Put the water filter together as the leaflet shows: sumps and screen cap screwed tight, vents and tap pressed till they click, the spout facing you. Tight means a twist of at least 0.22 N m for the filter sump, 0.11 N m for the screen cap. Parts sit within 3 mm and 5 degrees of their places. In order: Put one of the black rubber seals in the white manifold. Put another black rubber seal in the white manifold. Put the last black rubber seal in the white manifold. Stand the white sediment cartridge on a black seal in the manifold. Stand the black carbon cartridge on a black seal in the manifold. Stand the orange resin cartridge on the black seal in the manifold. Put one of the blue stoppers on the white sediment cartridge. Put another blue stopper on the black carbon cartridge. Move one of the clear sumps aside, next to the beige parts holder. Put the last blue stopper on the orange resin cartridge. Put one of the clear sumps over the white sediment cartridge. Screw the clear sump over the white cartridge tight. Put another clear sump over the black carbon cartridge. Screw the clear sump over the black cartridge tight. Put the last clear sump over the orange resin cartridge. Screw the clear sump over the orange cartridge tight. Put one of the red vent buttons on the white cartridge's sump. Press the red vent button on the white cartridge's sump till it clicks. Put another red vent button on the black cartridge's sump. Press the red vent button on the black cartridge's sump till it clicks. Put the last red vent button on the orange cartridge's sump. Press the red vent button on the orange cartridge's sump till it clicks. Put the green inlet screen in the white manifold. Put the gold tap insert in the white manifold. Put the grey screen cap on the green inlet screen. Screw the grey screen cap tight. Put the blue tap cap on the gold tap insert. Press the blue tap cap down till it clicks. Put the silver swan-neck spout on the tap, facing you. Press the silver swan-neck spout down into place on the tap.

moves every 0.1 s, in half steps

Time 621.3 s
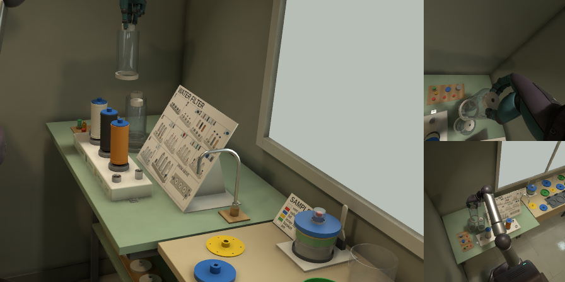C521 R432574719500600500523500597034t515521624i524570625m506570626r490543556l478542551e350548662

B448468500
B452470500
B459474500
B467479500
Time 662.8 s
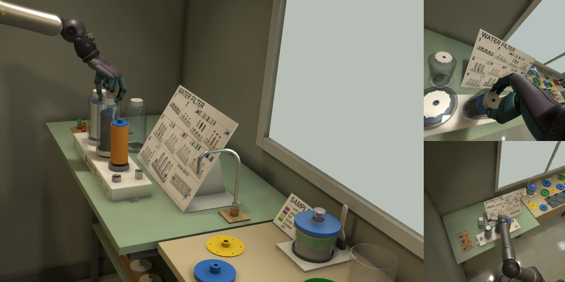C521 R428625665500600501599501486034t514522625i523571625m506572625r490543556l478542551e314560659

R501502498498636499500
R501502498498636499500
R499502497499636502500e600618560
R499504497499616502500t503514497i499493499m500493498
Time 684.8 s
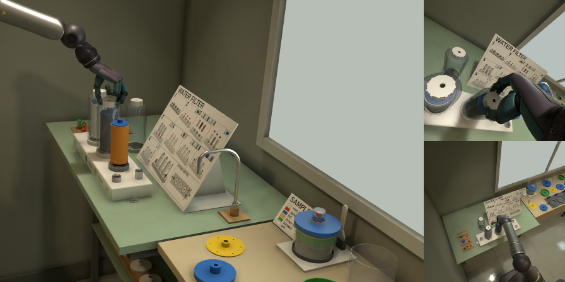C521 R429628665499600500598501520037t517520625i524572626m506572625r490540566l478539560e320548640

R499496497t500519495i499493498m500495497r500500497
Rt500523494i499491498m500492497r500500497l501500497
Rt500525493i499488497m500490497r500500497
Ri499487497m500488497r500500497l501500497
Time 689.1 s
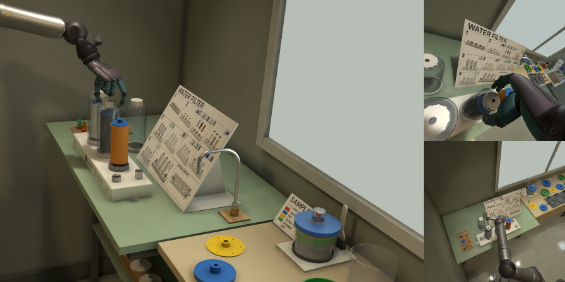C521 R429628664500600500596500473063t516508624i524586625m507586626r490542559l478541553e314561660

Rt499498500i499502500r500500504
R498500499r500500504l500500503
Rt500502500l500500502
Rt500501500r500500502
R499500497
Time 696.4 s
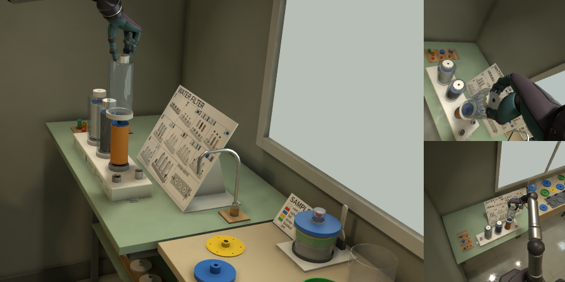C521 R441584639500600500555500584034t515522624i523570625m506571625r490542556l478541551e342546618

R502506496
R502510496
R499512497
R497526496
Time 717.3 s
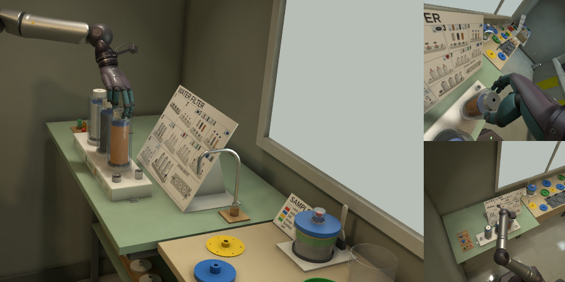C521 R442627639499600501561501421054t515512624i524581625m505581625r490541558l478541552e334572666

R497502496500358500500i500506500r500499506
R498502499499364497500t500499500
R498500499499374497500r500500504l500500502e510400327
R497496501500384496500i500501500r500500502l500500502
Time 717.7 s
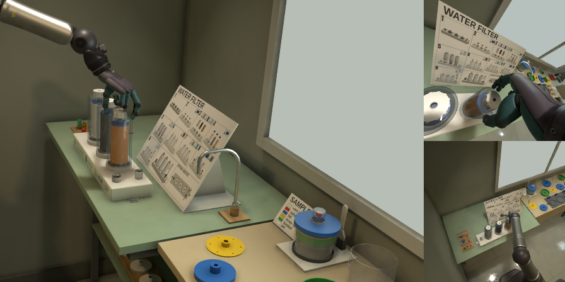C521 R442628638498600500600502499066t515506624i524587625m506588625r490540564l479539558e330550640

R497492501502390496500r500500502
R498492499502392496500e546482398
R500492500501390498500e558500431
R500494500503378499500e576518451
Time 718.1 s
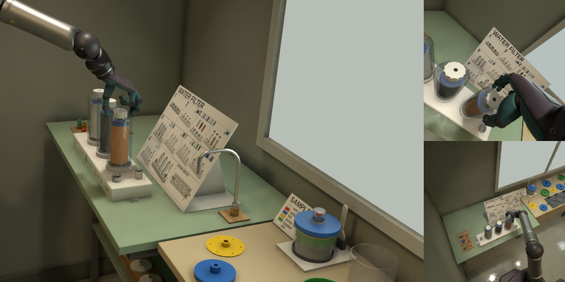C521 R441628639499600498580502559066t515506624i524587625m506588625r490540566l478539559e337545621

R500494500503366499500
R501496498504358500500
R501496498504354500500t500506500i500494500m500495500
R499498497504354502500t500513500i500487500m500488500
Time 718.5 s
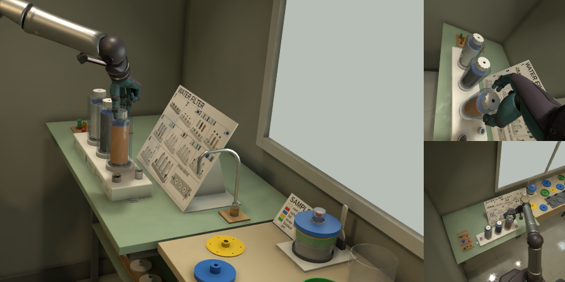C521 R442627639500600498520502598064t515507624i524586625m506587625r490540566l478539559e355552615

R497498496504358502500t500513500i500487500m500488500
R497500496504398502500t500511500i500488500m500488500
R497500496502452501500t500509500m500489500
R497498496501524503500t500496500i500496500m500495500e486488506
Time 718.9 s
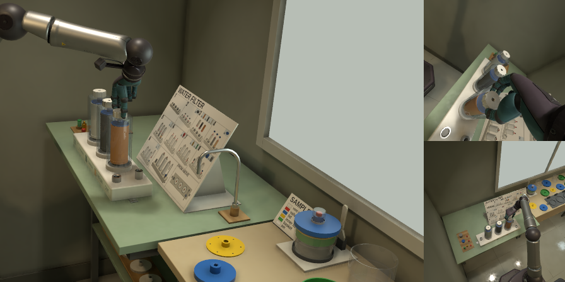C521 R442627639501600500458500591036t515520625i524572625m506571626r490540566l478539559e370562613

R496498498499582502500t500499500i500499500m500499500
R496500498500620500500t501509498i499496499m500496498r500500499
R497498496500636500500t502520496i499491498m500491497r500500497l501500497
R497498496501640498500t503526494i498487497m500488496
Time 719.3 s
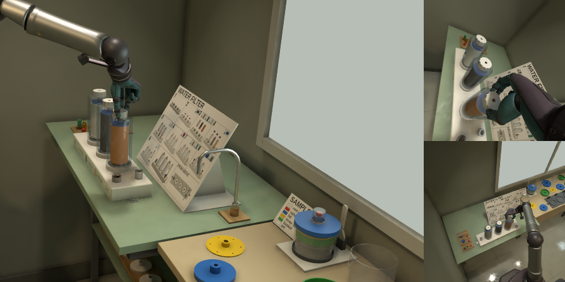C521 R442628639499600499526501597035t513521624i524571625m506570625r490540564l479539558e357552615

R497498496501640498500t504524494r500500497
R496498498501632498500t505525494i498486497m499487496r500500497l501500498e399464536
R496498498501622498500t505525493l501500498
R498500499498614499500m499486495r500500497l500500498
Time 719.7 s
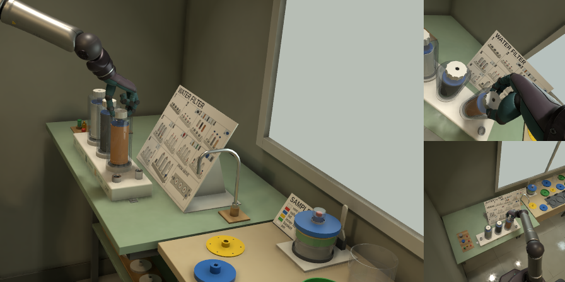C521 R442628638499600500586501550034t513522624i524571626m506570625r490540561l479539555e339545620

R498500499498608499500
R497500501498606499500i498485496r500501497l500500498e454526611
R497500501498610499500
R499500502498620499500t505523494m500488496r500501498l500501498e475588680
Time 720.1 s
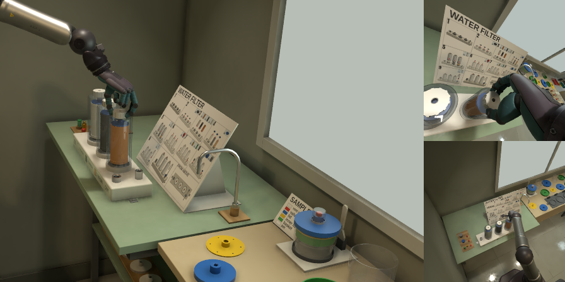C521 R442628638499600501599501487033t514522624i524570625m506569625r490541558l479540553e331548636

R499498502496630498500
R499498502496638500500
R499498502496640500500t504524494i498487497r500501499l500501499
R499498502497642501500
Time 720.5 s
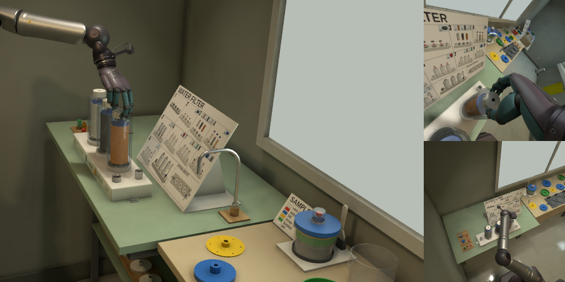C521 R441628638500600501559501419034t513521624i524570625m506569625r490541556l478541551e333569664

R499500502497616501500t503512498i499493499m500494499
R499500502497570501500t501500500i501500500m500499500r500499501l500499501
R499498502499508502500t501498500i500502500m500502500
R499498502500448500500t502496500i500504500m500504499
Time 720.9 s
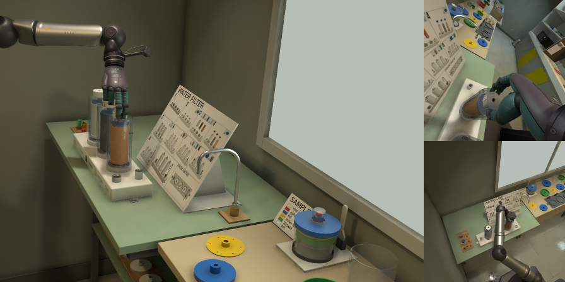C521 R441628639500600500528500404038t513519624i524572626m506571626r490541557l478540552e343580669

R500498500500408500500t502491500i499510500m500511499r500500502l501500502e430434480
R498500499500388500500t502486500i500516500m500518499r500500502l501498503
R499500497500382500500t501489500i500512500r500500504l501499505
R499500497500380500500t501495500m500506500
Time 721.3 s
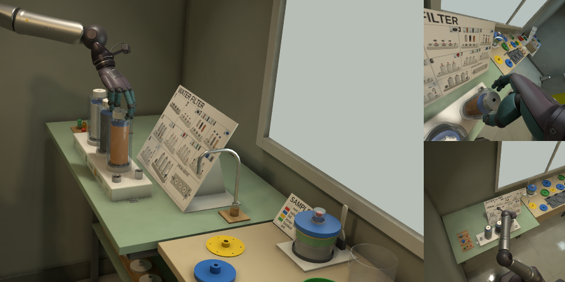C521 R442628639499600501575501433065t515507624i524586626m506588625r490540560l479539555e331566662

R499500497498380499500t500515500i500489500m500488501r500500506l500500505
R496500498498382499500t500514500i500489500m500488501l500500503
R498496499499404497500t500512500i500489500m500488500
R496496503501442498500t500510500i499499499m501501499
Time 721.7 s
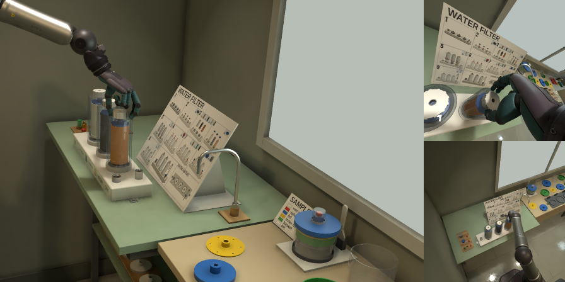C521 R442628638499600500600501500048t515518625i524579626m506582626r490540566l479539560e331548637

R496496503501474498500t500506499i499495499m500495498l500500499
Rt501516496i499490498m500490497r500500497l501500497
Rt502523493i499488498m500485497
Rt503521494m500491498r500500497l501501497
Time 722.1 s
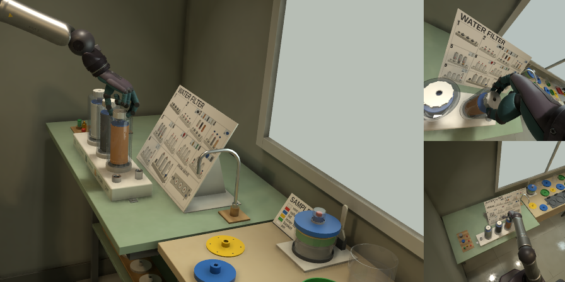C521 R441628639499600500600501506036t514523624i524573625m506573624r491540563l479539557e331546632

Rt503524493i499488498m500491498r500500497l501500497
Rl500500498
R503496499501510498500i499488498r499500497l500500498
R501496498500526500500r499500497l500500498
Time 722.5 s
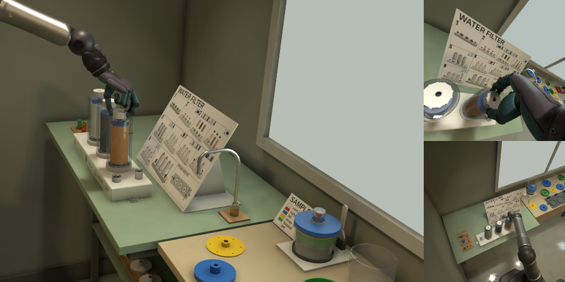C521 R441628639500600500600500503034t514523624i524572625m506572624r490540560l479539554e331547633

R501496498500540500500l500501498
R501496498500546500500r500501498l500501498e489534578
R501496498500550500500
R501496498498550499500
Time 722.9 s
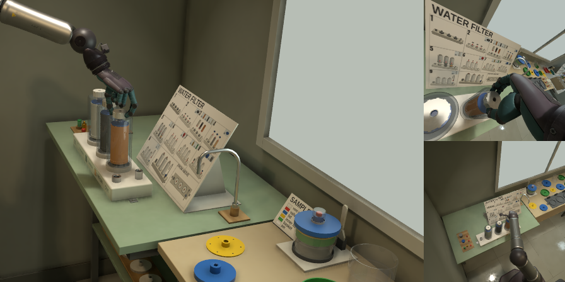C521 R441628639500600501597501476034t513523624i524572625m506572624r490541557l479540552e329551644

R501496498498550499500t505524493r500501499l500501499
R501496498498550499500
R502496496500552500500
R502496496500552500500r500501499
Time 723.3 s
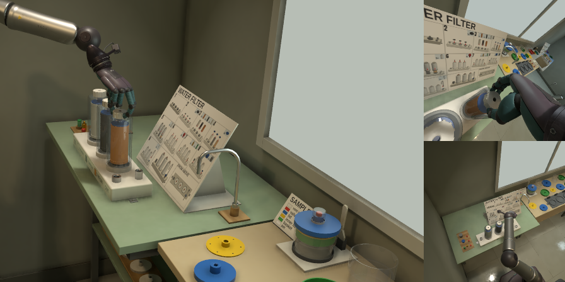C521 R441628639500600500588500452034t513523624i525572625m506572624r490542557l478541551e329560656

R502496496500552500500
R500496496500550500500
R500496496500544500500t509524493
R500496496499536502500
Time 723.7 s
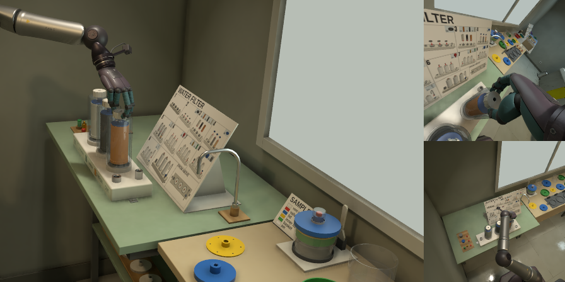C521 R441628639500600500569500428034t510524624i525571625m507573624r490542556l478541551e331568664

R500496496499526502500t512524493i497489497m499491497
R500498496499520502500
R499498497500498500500
Rt513524493
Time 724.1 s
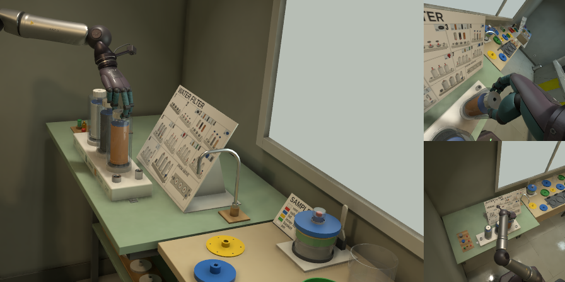C521 R441628639500600500564500423034t510524624i524571625m506573624r490542556l478541551e333571666

hold
R499498497
Rt513524493
hold
R500498496500510500500
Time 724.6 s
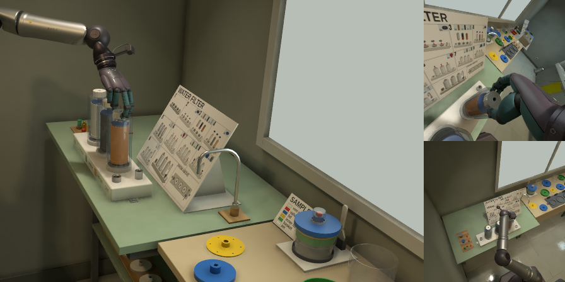C521 R441628639500600500566500425034t512524624i524572625m506573624r490542556l478541551e333570665

R500496496500520500500
R502496496500520500500t514525493
hold
hold
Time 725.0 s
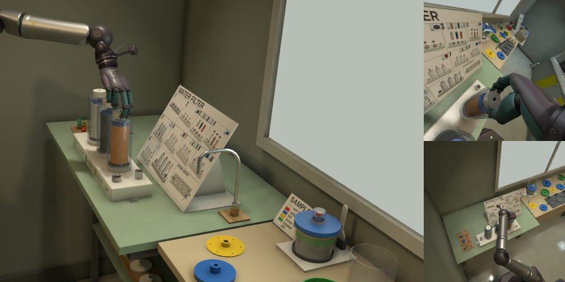C521 R441628639500600500560500420034t511523624i524572625m506573624r490542556l478541551e334572667

R500496496
hold
R499498497500500500500t515525492i497488497m499491498
hold
hold
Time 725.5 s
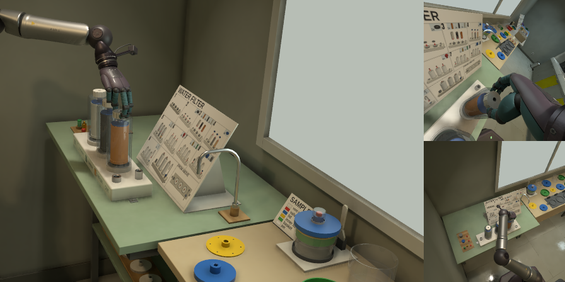C521 R441628639500600500560500420034t513523624i524572625m506572624r490542556l478541551e334572667

hold
R499498497500500500500
hold
hold
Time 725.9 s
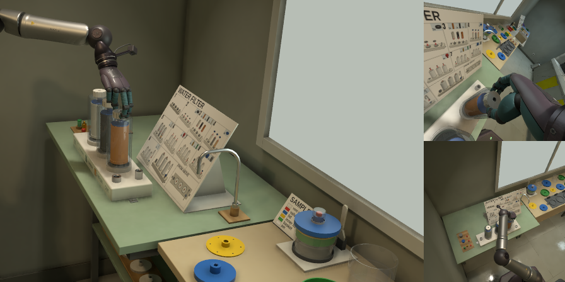C521 R441628639500600500561500421034t513523624i523572625m505572624r490542556l478541551e334571666

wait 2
R502498496500504500500t508514497i499493499m500495499
R502496496501506498500t501501500i500499500m500499500
Rt500498500i500502500m500502500
Rt501497500i500504500m500504500
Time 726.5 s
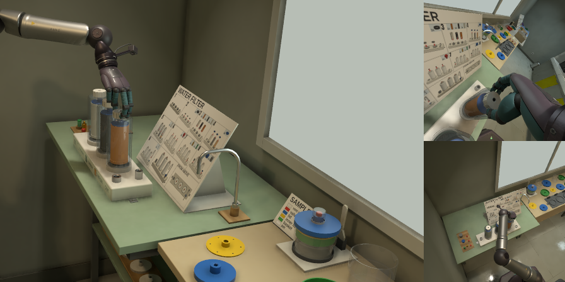C521 R441628639500600500560500420036t512521624i524572625m506573625r490542556l478541551e334572667

Rt502490500i500510500m500510500r500499502l500499501
Rt503483499i500513500m500513500r500499504l500499503
Rt502486500m500510501
Rt501494500i500505500r500499506l501499505
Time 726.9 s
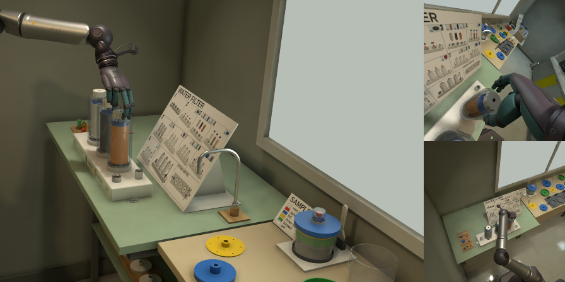C521 R442628639500600500559500419061t514508624i524584625m506584625r490541559l478540553e334572667

Rm501502500
Rr500499505l500500503
R499496497502498501500t500501500r500500502l500500502
R499478497r500500502l500500502
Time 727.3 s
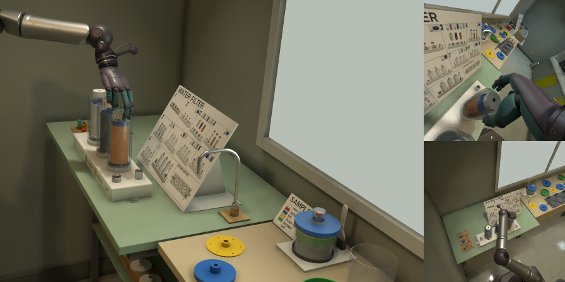C521 R442628639500600500559500419067t515506624i524587625m506588625r490540565l478540558e334572667

R499458497
R500438500500496500500
R501432507500492500500t500507500i500493500m500494500
R503450529500488500500t500513500i500487500m500488500
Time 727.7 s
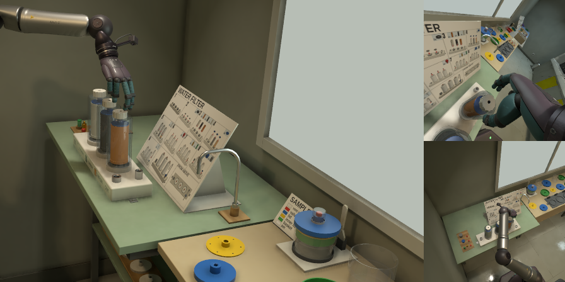C521 R442619640500600500561500421064t515507624i524585625m507586625r490540566l478540559e334569664

R506478555500486500500t500512500i500488500m500488500
R510512590500478500500t500511500i500488500m500488500
R513534615500470500500t500509500i500495500m500495500
R515552629500464500500t500502500i500495500m500495500
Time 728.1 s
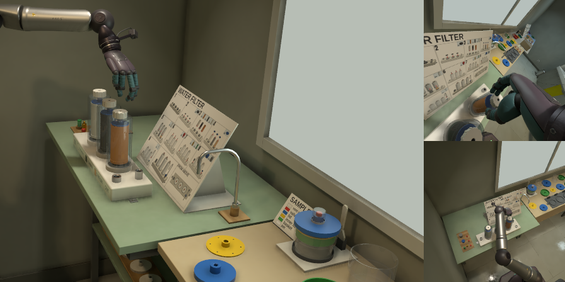C521 R444618653500600500570500429034t515522624i524570625m506572625r490540566l478540559e333570665

R514560631500460500500t500503500i500498500m500497500e502534528
R510564631502456501500m500498500e502534526
R505564631502452501500t501509498i500496499m500496499r500500498l501500499
R497566629503452499500t500502500i500499500m500499500r499500500l501500500
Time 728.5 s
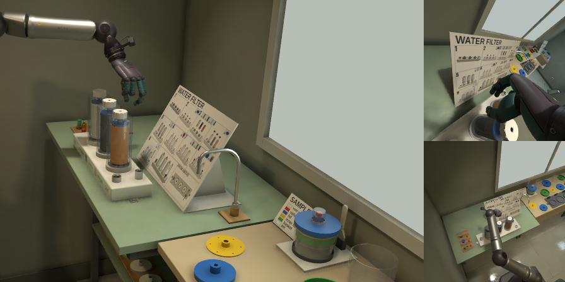C521 R446628674499600500584500446029t515524624i524568625m506569625r490540566l478540559e334575669

R489566627501450498500t500507498i500496499m500496499r500500498l500500499
R478568626501450498500t500497501i500502501m500501501r500500501l500499501
R469566626501450498500t500497501
R460566623503450499500l500500501
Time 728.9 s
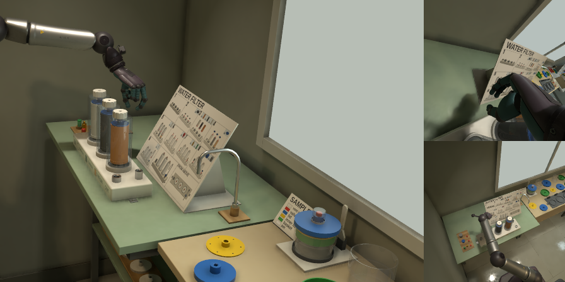C521 R443642699500600499597500477026t515527624i524567626m506568625r490540566l479539559e333579672

R450566620503450499500i500501500
R441566616502452501500e481522520
R433566614502454501500
R430566610500458500500
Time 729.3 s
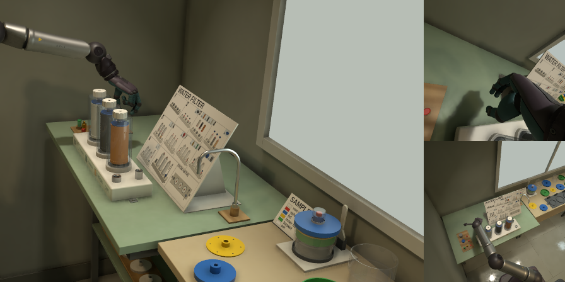C521 R433653721499600500600501507028t515525625i524568626m506568625r490540566l478539559e329582675

R429566608501460498500
R431566604501464498500
R434566599502468501500
R447564576502476501500
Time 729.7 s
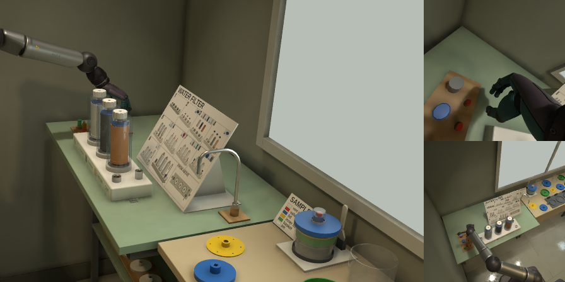C521 R421665740500600499596500529028t515525625i524568626m506568625r490540566l478539559e327588679

R464560549502482501500
R481540524
hold
hold
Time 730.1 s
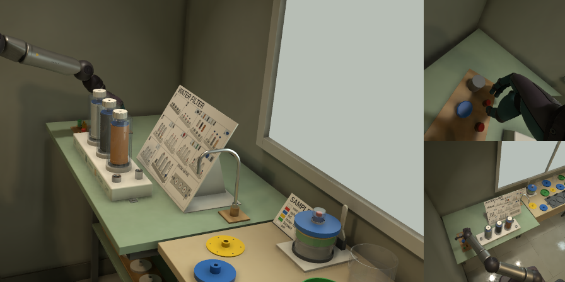C521 R417673746500600500593500536028t515525625i524568626m506568625r490540566l478539559e327592681

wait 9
R501496498
hold
hold
hold
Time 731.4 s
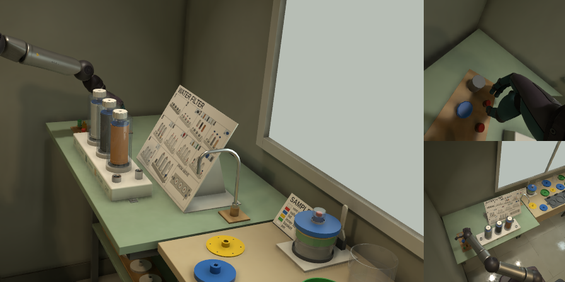C521 R417673747500600500593500536028t515525625i524568626m506568625r490540566l478539559e327592681

R498514495502500496500
R498528495504500493500t500506500i500494500m500495500
R498532495
R499520497t500506500i500494500m500494500
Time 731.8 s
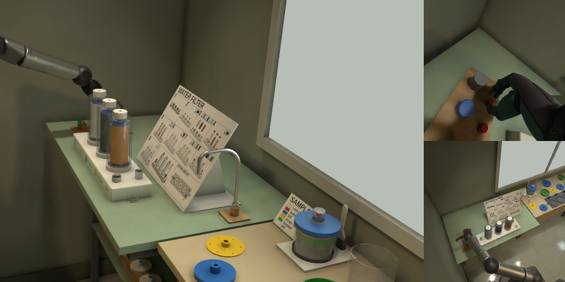C521 R417678746503600501593497536018t515530625i524563626m506564626r490540566l478539559e326594682

R498508499501498498500t500505500i500494500m500494500
Rt500505500i500494500m500494500
Rt500499500i500494500m500494500
R499498497i500494500m500494500
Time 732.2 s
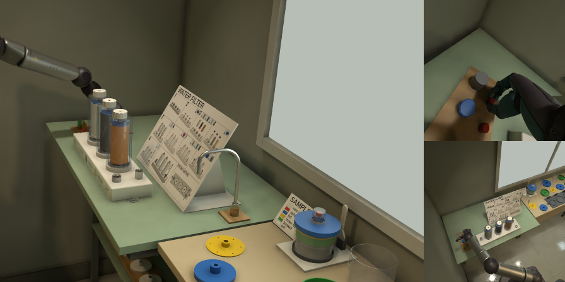C521 R417678746503600501593497537011t515531625i524557626m507558626r490540566l478539559e326594682

Ri500493499m500499499
Rt500507499i500498499m500498499
Rt501513497i499498499m500497498r500500498l501500499
Rt501514496m499496498r500500497l501500497
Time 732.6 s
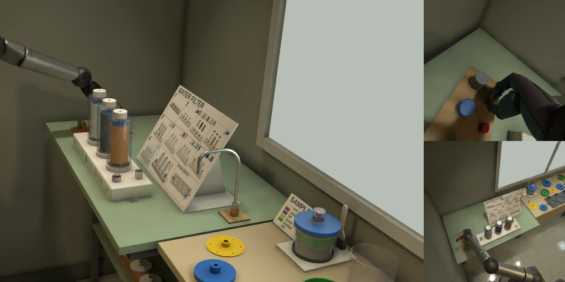C521 R417679746503600501593497537009t515533625i524555626m507557626r490540565l479539559e326594682

Ri498496498m499495498
R499494497t501510497r500500497l501500497
R500478496i499494497r500500497
R499454493i499494498r500500497l500500498
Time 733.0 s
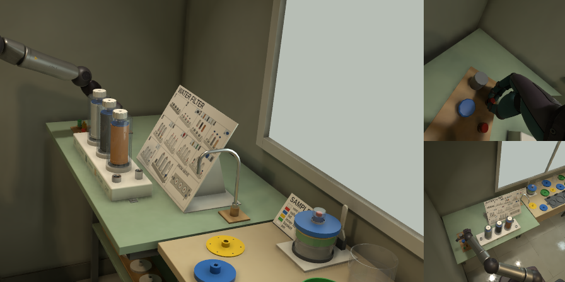C521 R417677746503600501593497537008t515534624i524556625m506557626r490540561l479539555e326594682

R499422479
R498398461500498500500r500500497l500500498e482432469
R500382435e478412455
R498376416500496500500m500494497r500501497l500501498
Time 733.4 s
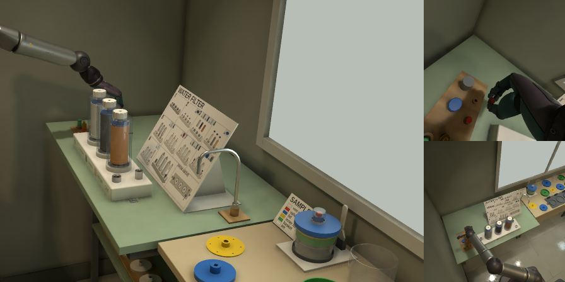C521 R417660739503600502592496538008t515534624i524556626m506557626r491540558l479539553e323583677

R499374405
R496376402499496502500
R496376402499496502500t500512497i499494498r499501499l500501499
R497376400500494500500t501513496i499493497m500493497
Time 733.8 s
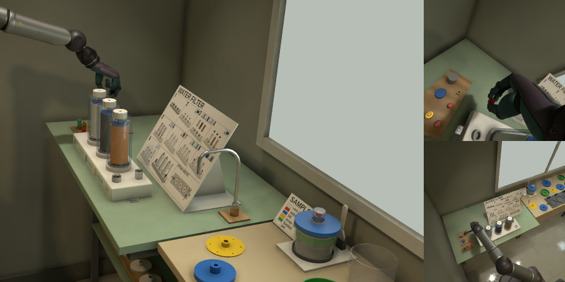C521 R416638722503600502591497540008t515533625i524555626m506557625r490541557l478541552e320564663

R497382395t501514496r499501499l500501499
R498390389500494500500r500502499
R497416388i498494498
R497440391499496502500e486452418
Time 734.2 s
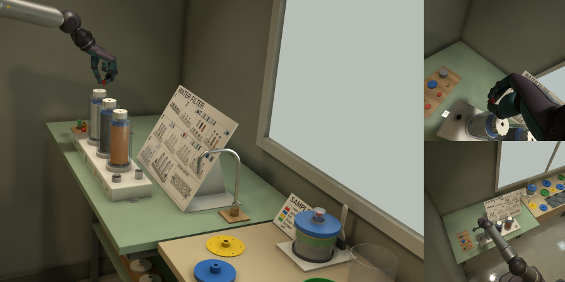C521 R416621704503600502590496543008t515533625i524555625m507557626r490543556l478542551e317551646

R497474400497496501500e488464435
R496498415
R497506445
R498504472
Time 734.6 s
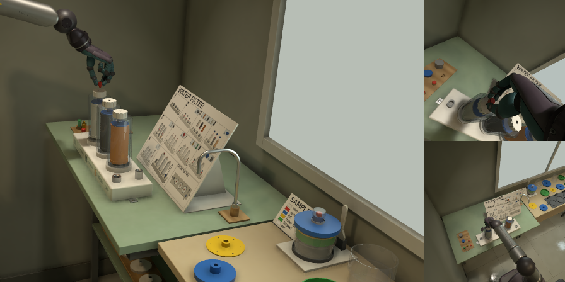C521 R416619691503600502590497544008t515533625i524555625m507557626r490543556l478542551e315545636

hold
hold
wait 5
R499500497
R499504497
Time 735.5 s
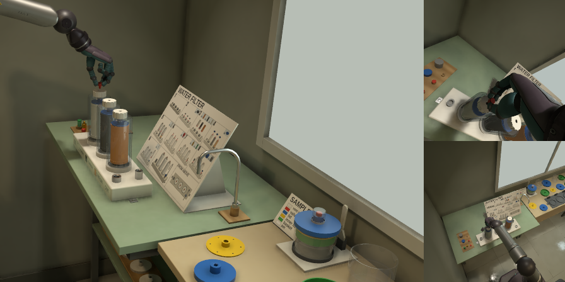C521 R416620690503600501590497544008t515533625i524555625m507557626r490543556l478542551e315545636

R497506496
hold
R499504497
R499506497
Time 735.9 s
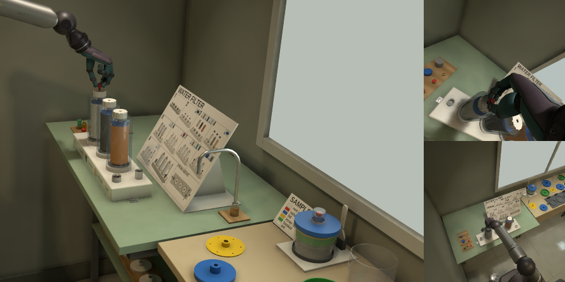C521 R416621690503600501590497544008t515533625i524555625m507557626r490543556l478542551e315545636

R500508496
R499510497
hold
R499504497
